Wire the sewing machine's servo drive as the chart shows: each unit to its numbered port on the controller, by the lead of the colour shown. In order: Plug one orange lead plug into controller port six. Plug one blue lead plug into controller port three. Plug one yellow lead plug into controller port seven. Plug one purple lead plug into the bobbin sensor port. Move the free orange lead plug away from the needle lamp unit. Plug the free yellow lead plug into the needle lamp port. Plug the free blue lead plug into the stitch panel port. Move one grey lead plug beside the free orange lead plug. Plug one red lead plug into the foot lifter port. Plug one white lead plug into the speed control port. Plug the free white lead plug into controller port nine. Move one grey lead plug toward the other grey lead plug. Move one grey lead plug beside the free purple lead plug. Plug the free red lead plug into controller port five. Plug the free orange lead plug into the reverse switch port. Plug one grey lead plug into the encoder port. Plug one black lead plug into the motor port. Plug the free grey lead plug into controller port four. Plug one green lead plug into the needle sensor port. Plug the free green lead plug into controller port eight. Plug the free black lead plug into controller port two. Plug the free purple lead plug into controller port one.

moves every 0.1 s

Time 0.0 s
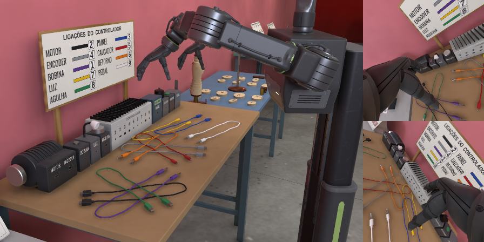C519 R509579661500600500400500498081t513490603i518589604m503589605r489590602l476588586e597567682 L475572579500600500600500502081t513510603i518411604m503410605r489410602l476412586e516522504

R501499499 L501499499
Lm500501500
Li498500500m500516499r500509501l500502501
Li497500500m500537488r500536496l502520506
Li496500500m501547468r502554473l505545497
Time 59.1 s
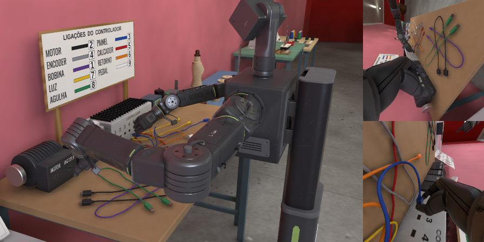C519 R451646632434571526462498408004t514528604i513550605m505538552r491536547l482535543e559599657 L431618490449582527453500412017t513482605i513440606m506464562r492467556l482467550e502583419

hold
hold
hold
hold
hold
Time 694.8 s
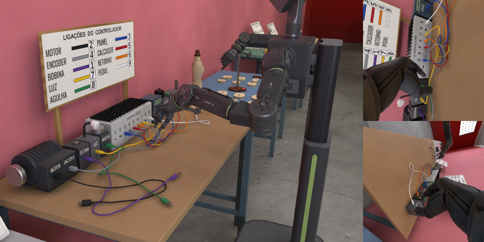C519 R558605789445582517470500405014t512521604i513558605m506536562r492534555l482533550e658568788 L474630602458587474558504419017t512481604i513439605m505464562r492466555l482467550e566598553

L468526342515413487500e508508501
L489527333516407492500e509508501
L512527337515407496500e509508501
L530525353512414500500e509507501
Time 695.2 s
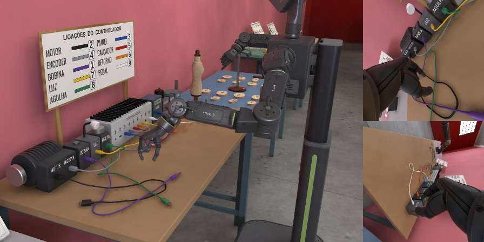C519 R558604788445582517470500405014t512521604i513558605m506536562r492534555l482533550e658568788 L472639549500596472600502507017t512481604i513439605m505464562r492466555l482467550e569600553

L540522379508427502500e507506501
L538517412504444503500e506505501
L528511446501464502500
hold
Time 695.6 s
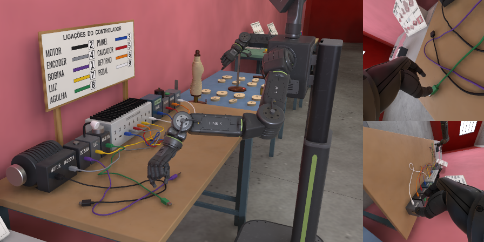C519 R558604788445582517470500405014t512521604i513558605m506536562r492534555l482533550e658568788 L483645521512598482578502563017t512481604i513439605m505464562r492466555l482467550e571602554

L507501490
L503500497
hold
hold
hold
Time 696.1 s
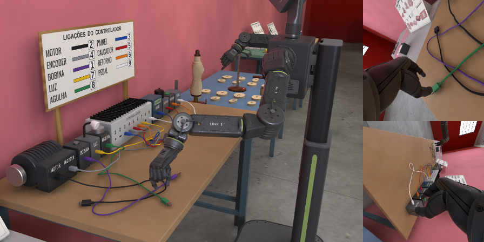C519 R558604788445582517470500405014t512521604i513558605m506536562r492534555l482533550e658568788 L484645520513597481576502565017t512481604i513439605m505464562r492466555l482467550e572602554

hold
hold
L501499501
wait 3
L503507498
L505514497
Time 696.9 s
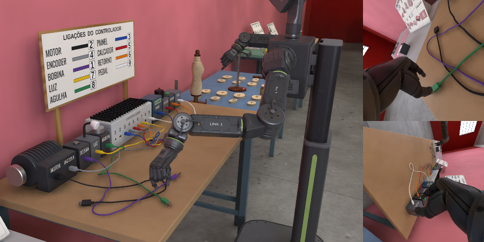C519 R558604788445582517470500405014t512521604i513558605m506536562r492534555l482533550e658568788 L484645520513597481576502565017t512481604i513439605m505464562r492466555l482467550e572602554

L506521495
L507524494
L507524494
L507522495
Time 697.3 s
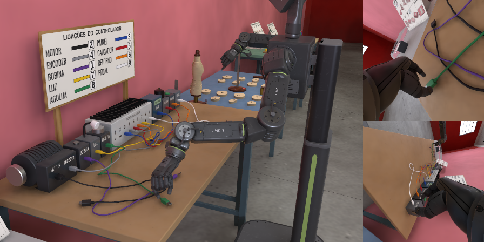C519 R558604788445582517470500405014t512521604i513558605m506536562r492534555l482533550e658568788 L486653518513597482576502565017t512481604i513439605m505464562r492466555l482467550e573605555

L505515497
L503508498
hold
hold
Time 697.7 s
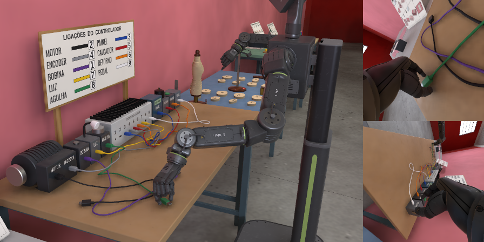C519 R558604788445582517470500405014t512521604i513558605m506536562r492534555l482533550e658568788 L487657518513597481576502565017t512481604i513439605m505464562r492466555l482467550e573606556

hold
Lt500498500i500502500
Lt500495500i500504500
Li500504500
Lt500496500i500504500
Lt500496500i500504500
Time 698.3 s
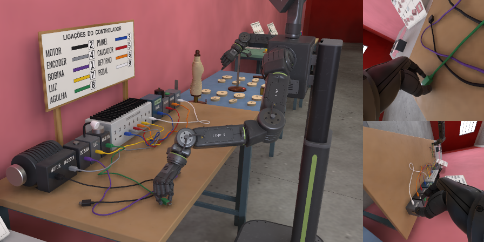C519 R558604788445582517470500405014t512521604i513558605m506536562r492534555l482533550e658568788 L487657518513597481576502565011t513477604i513443605m505464562r492466555l482467550e573606556

Lt500496500i500504500
Lt500496500i500505500
Lt500496500i500505500
Lt500496500i500505500
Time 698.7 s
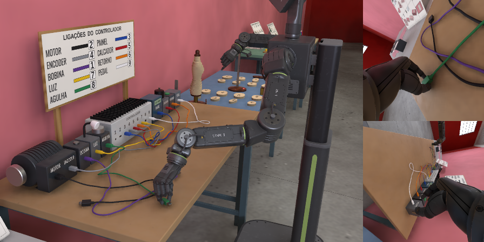C519 R558604788445582517470500405014t512521604i513558605m506536562r492534555l482533550e658568788 L487657518513597481576502565005t512473605i513448606m505464562r492466555l482467550e573606556

Lt500497499i500503499
Lt501491497i501509497m500500498r500500499l500500499
Lt502486495i503514495m500500497r500500497l500500498
Lt502485495i503514495
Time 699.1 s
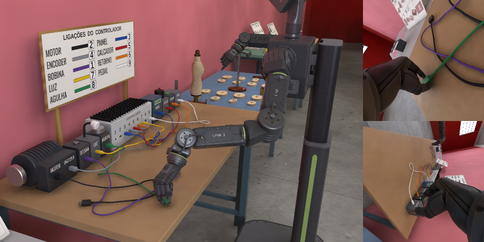C519 R558604788445582517470500405014t512521604i513558605m506536562r492534555l482533550e658568788 L487657518513597481576502565003t513472604i513449605m505464561r492466554l482467549e573606556

Lt501485495i502515495m500500497l501500498
Lm500500497r500500498l501499498
Li502515494r500500498
Lt502485495m500500497r500500498l500500498
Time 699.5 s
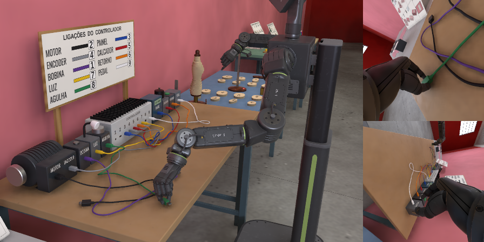C519 R558604788445582517470500405014t512521604i513558605m506536562r492534555l482533550e658568788 L487657518513597481576502565003t512472604i513450606m505464557r492466551l482466546e573606556

hold
Lm500500498r500500498l500500498
Lm500500498r500499498
hold
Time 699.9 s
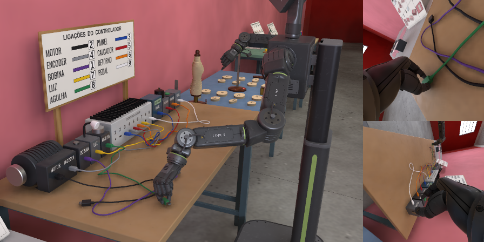C519 R558604788445582517470500405014t512521604i513558605m506536562r492534555l482533550e658568788 L487657518513597481576502565003t512472604i514450605m505463555r492466549l482466544e573606556

L501498500t504478491i503520491m500499499r500499499l500499499
L501494500t504476489i503523489m500499499r500499499l500499499
L501490501499502500500t504475489
L500485504499504500500
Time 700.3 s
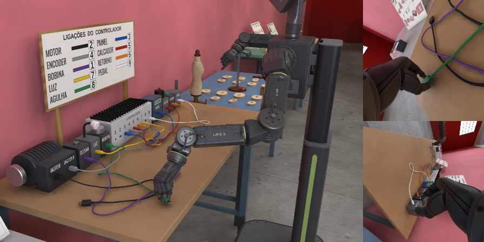C519 R558604788445582517470500405014t512521604i513558605m506536562r492534555l482533550e658568788 L487656518513597481576503565002t513471604i514450605m505463553r492465548l482465543e573606556

L498483508498509499500i504524489r500499499l500500499
L496484514498515499500
L494486518497519498500
L494487521496522498500e507490492
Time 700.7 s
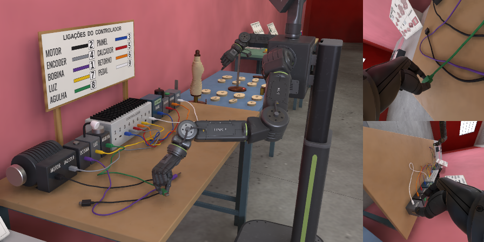C519 R558604788445582517470500405014t512521604i513558605m506536562r492534555l482533550e658568788 L485650522511596476586503551002t513471604i513450605m505463553r492464547l481465543e575604554

L493488522496523498500
L494488522496523498500
L494488523496523499500
L495489523496523499500
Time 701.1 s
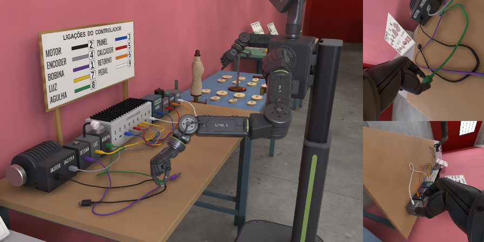C519 R558604788445582517470500405014t512521604i513558605m506536562r492534555l482533550e658568788 L483647529506595470595503530002t513471604i513450605m505463553r492464547l481465543e578601552

L497491525496523499500
L500493528496523499500
L504496532495523500500
L506498534495524500500
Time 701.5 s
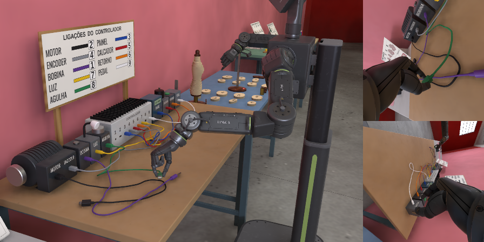C519 R558604788445582517470500405014t512521604i513558605m506536562r492534555l482533550e658568788 L482644539497593463600503500002t513471604i513450605m505463553r492464547l481465543e580599550

L508500535496524501500
L508500535496524501500
L509500536496523501500e512493496
L509500536496523501500
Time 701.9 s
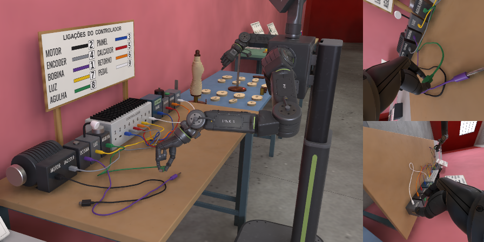C519 R558604788445582517470500405014t512521604i513558605m506536562r492534555l482533550e658568788 L484644549487591460597503476002t513471604i513450605m505463553r492464547l481465543e585598549

L509500536496523501500
L509501536496523502500
L509501535496523502500
L509501535497524502500
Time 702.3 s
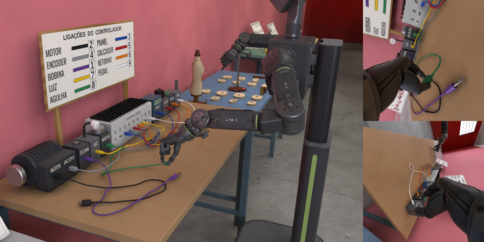C519 R558605789445582517470500405014t512521604i513558605m506536562r492534555l482533550e658568788 L486644562474588460586503449002t513471604i513450605m505463553r492464547l481465543e588596548

L508500535497524502500e504496498
L508500535497524503500e504501500
L509500535497523503500e505506502
L510500535497523504500e504502501
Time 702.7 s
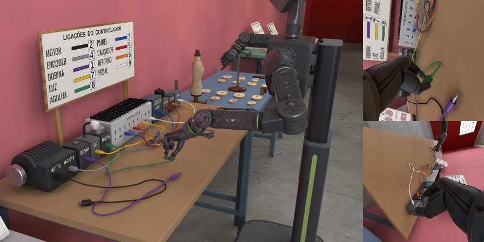C519 R558605788445582517470500405014t512521604i513558605m506536562r492534555l482533550e658568788 L488644574461585466569502428002t513471604i513450605m505463553r492464547l481465543e589595548

L512501536497523504500e504500500
L515502537498524504500e505501501
L516503537498524504500e505503501
L517503537498524504500e505505502
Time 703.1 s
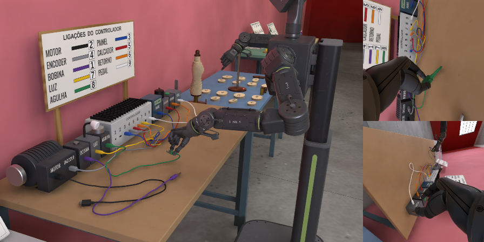C519 R558604789445582517470500405014t512521604i513558605m506536562r492534555l482533550e658568788 L492645585450583474550502413002t513471604i513450605m505463553r492464547l481465543e591596548

L517503537499523504500t502477490i505525488e501500500
L517503537499523504500e501501500
L518503537499523504500e498500500
L517503537499524505500e495498499
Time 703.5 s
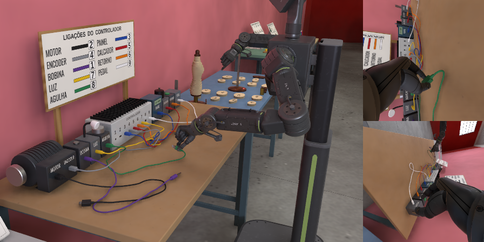C519 R558605789445582517470500405014t512521604i513558605m506536562r492534555l482533550e658568788 L497646598441580486526502403002t513471604i513450605m505463553r492464547l481465542e591597549

L517503536500524505500
L517503536500524504500
L517502536501523504500
L517503536501523504500
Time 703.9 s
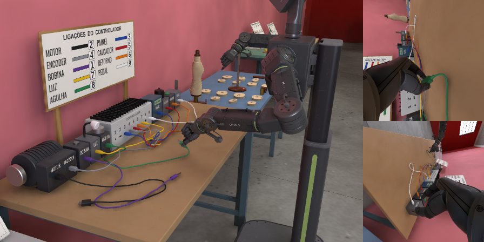C519 R558604789445582517470500405014t512521604i513558605m506536562r492534555l482533550e658568788 L502647613435576505495502400002t512471604i513450605m505463553r492464547l481465542e588595548

L514504537501523504500
L510506537501524504500
L503510536501524504500
L496513535502523503500
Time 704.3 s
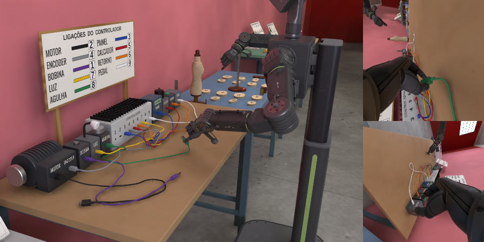C519 R558604789445582517470500405014t512521604i513558605m506536562r492534555l482533550e658568788 L505649624435573520472502404002t509471604i513450605m505463553r492464547l481465542e580595548

L492514531502520503500t508477490
L492512525501516502500
L495508517501511501500
L498504510501507501500
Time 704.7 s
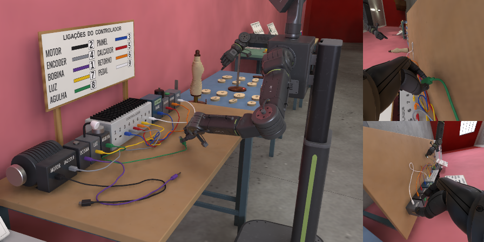C519 R558605789445582517470500405014t512521604i513558605m506536562r492534555l482533550e658568788 L502653634438571535453502412002t509471604i514450605m505463553r492464547l481465542e572602554

hold
hold
Lt510476490i504524488
hold
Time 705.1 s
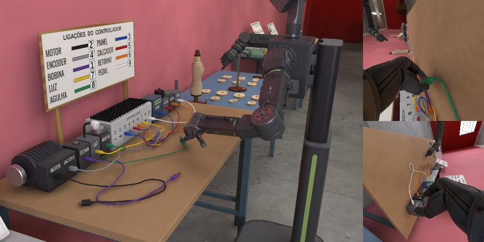C519 R558604789445582517470500405014t512521604i513558605m506536562r492534555l482533550e658568788 L502654634439570536451502413002t509471604i514450605m505463553r492464547l481465542e572604555

hold
hold
hold
L496502500500500499500t510478491i503521490
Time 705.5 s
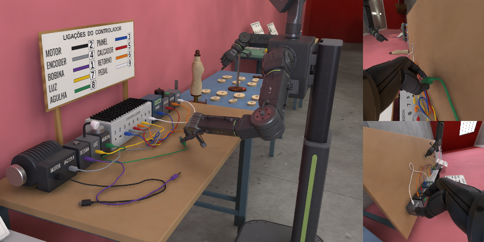C519 R558605789445582517470500405014t512521604i513558605m506536562r492534555l482533550e658568788 L502654635439570536451502413002t510471604i515450605m505463553r492464547l481465542e572604555

L490505501500499499500t510480492i502519491
L486507501t510482493i502518492
L486508502t509482494i503516494
L488508501t507482494i502515494
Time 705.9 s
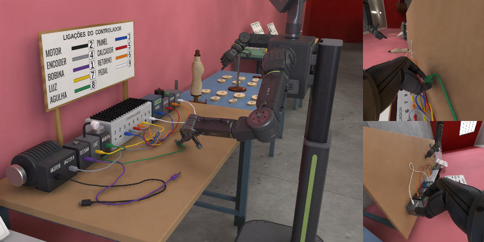C519 R558605789445582517470500405014t512521604i513558605m506536562r492534555l482533550e658568788 L498656635439571536452503413003t516472605i514451605m505463553r492464547l481465542e569607557

L491506502t504483494i502514495
L495504501
Lt502484495
hold
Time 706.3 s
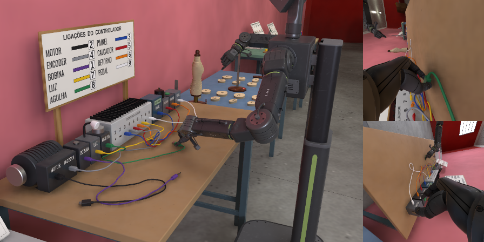C519 R558604789445582517470500405014t512521604i513558605m506536562r492534555l482533550e658568788 L496657635439571536452503412003t515472605i513450606m505463553r492464547l481465542e568608559

L499502499
Lt503485495
hold
hold
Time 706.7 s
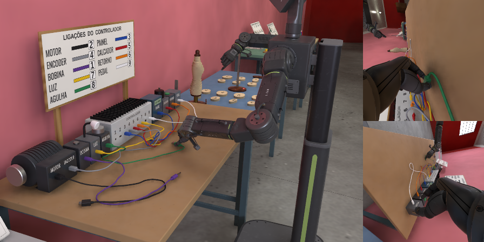C519 R558605789445582517470500405014t512521604i513558605m506536562r492534555l482533550e658568788 L496657635439571536452502412003t514472605i513450606m505463553r492464547l481465542e568609559

hold
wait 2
L499497500t503483494i503517493
L498492502500501500500t503482493i504518492
L495482508500504500500t503481493i504519492
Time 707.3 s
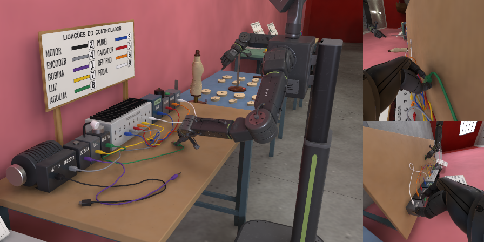C519 R558605789445582517470500405014t512521604i513558605m506536562r492534555l482533550e658568788 L495656636439571536451503413003t515472605i518450606m505463553r492464547l481465542e567608559

L493472515501507500500t502481493
L490461524501510500500t503481492i495520490
L488455532501512500500t507482493i491519490
L489455539500513500500t511483493
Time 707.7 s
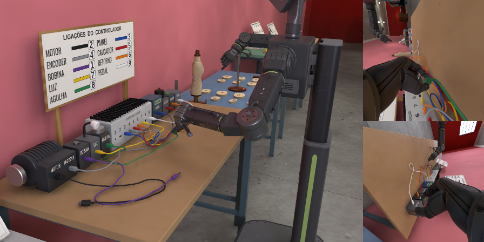C519 R558604789445582517470500405014t512521604i513558605m506536562r492534555l482533550e658568788 L492646643443571542443503418001t509471604i518451605m505463553r492464547l481465542e560607562

L491460545500513500500t512481493i498519491
L496472552500510500500i500518492
L499483559500507500500
L503491563501505500500t505479492i497519491
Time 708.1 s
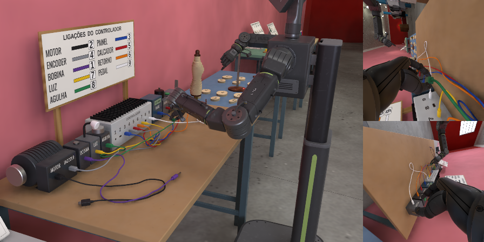C519 R558604788445582517470500405014t512521604i513558605m506536562r492534555l482533550e658568788 L490635662449571548433503426002t514472605i525453605m505463553r492464547l481465542e549610572

L504494565501504500500t507479492i492519490
L503496562
L500498555500500501500t509479491i500517492
L492504534500494501500t504479492i501516493
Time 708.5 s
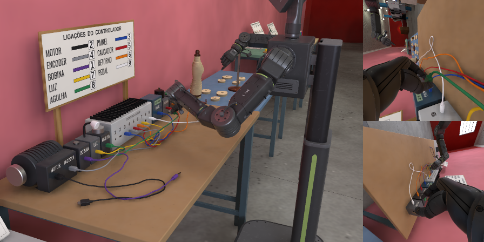C519 R558605789445582517470500405014t512521604i513558605m506536562r492534555l482533550e658568788 L490634680451571550431503428004t519473605i515452605m505463553r492464547l481465542e541615587

L484510513501487501500
L477516495501482500500t498479492i502515494
L473519486501479500500
L470521487501480500500
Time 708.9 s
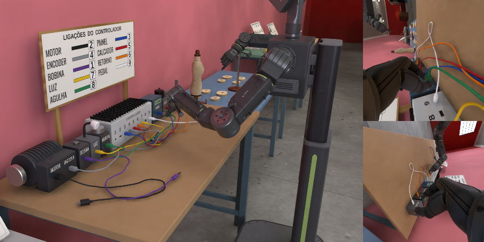C519 R558605789445582517470500405014t512521604i513558605m506536562r492534555l482533550e658568788 L483638682443571542443503418002t520472605i513451605m505463553r492464547l481465542e541617591

L470521492500482500500
L474518498500486501500t497481492
L480514500500490501500
L487509500500494501500
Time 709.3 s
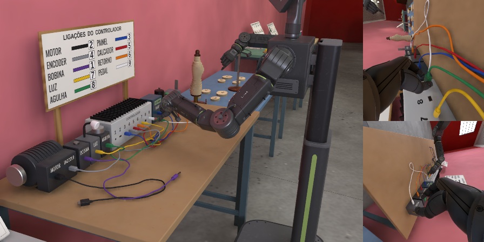C519 R558605789445582517470500405014t512521604i513558605m506536562r492534555l482533550e658568788 L473645681437571531459503409002t519471604i513450605m505463553r492464547l481465542e541619594

L493505499500496500500t497482493i503518492
hold
L499501499
hold
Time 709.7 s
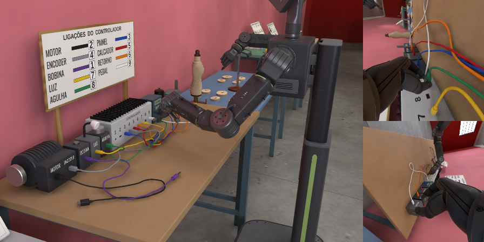C519 R558605789445582517470500405014t512521604i513558605m506536562r492534555l482533550e658568788 L472646681436571529461503408002t517471604i513450605m505463553r492464547l481465542e541619595

L500500499
Lt498482493i504519492
hold
hold
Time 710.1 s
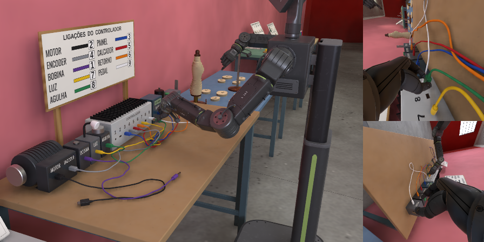C519 R558605789445582517470500405014t512521604i513558605m506536562r492534555l482533550e658568788 L472646681436571529461503408003t515471604i515449606m505463553r492464547l481465542e541619595

hold
hold
L500499498
hold
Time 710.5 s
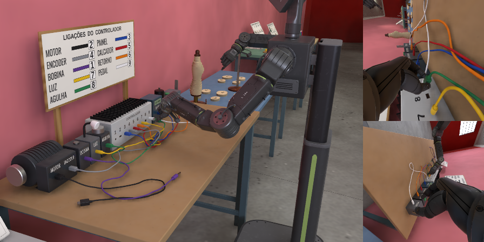C519 R558605789445582517470500405014t512521604i513558605m506536562r492534555l482533550e658568788 L472646681436571529461503408002t512471604i516449606m505463553r492464547l481465542e541619595

hold
hold
L501500499
hold
Lt504482493i501520491
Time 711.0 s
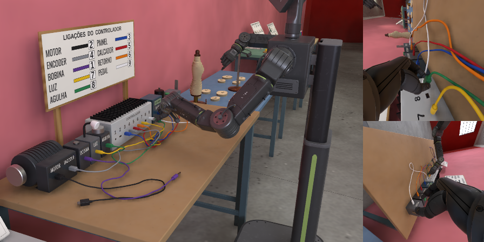C519 R558605789445582517470500405014t512521604i513558605m506536562r492534555l482533550e658568788 L472646681436571529461503408002t512471604i516449606m505463553r492464547l481465542e541619595

hold
hold
hold
Lt505482493
